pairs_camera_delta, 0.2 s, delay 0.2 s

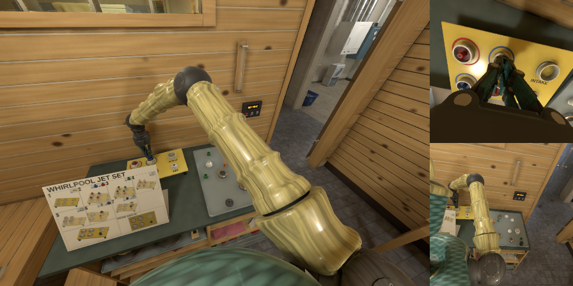R -419 62 899, -1 77 64, 96 -17 22, 6. Base. Head -22 40. Camera 753, 0 -77 -64

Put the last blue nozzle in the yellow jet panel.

position x=+0 y=+11 z=+9 grip=-6 | head pan=+0.1 tilt=+0.0
